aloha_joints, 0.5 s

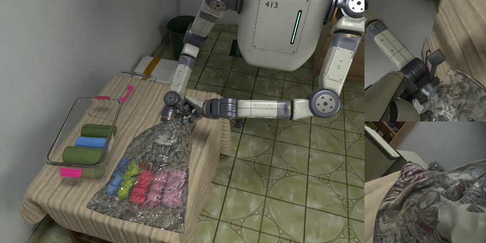R joints -29 23 3 86 -58 7 74, 336 -298 524, 38 -4 -92, 92 14 38, 28, tips 55 104 74, 26 143 97, 4 150 106, -18 145 97, -39 121 88. L joints 42 -1 -86 79 83 -37 -114, 263 -262 669, 34 -69 -64, 90 44 0, 0, tips 15 -41 122, 18 -54 124, 6 -45 62, -10 -43 56, -22 -42 51. Torso joints 443. Camera 979 1 1458, -65 -23 -72, -31 95 -2
[0.725, -0.015, -1.503, 1.384, 1.454, -0.643, -1.988, 0.00, 0.015, -0.041, 0.122, 0.018, -0.054, 0.124, 0.006, -0.045, 0.062, -0.010, -0.043, 0.056, -0.022, -0.042, 0.051, -0.510, 0.410, 0.044, 1.505, -1.018, 0.116, 1.288, 0.29, 0.055, 0.104, 0.074, 0.026, 0.143, 0.097, 0.004, 0.150, 0.106, -0.018, 0.145, 0.097, -0.039, 0.121, 0.088, 0.443]

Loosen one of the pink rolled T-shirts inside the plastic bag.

[0.725, -0.015, -1.503, 1.383, 1.456, -0.644, -1.989, 0.00, 0.017, -0.055, 0.117, 0.019, -0.040, 0.118, 0.006, -0.044, 0.063, -0.010, -0.044, 0.056, -0.022, -0.042, 0.051, -0.417, 0.559, -0.147, 1.495, -0.970, -0.044, 1.373, 0.29, 0.056, 0.103, 0.074, 0.026, 0.143, 0.097, 0.004, 0.153, 0.102, -0.018, 0.144, 0.098, -0.040, 0.123, 0.085, 0.443]
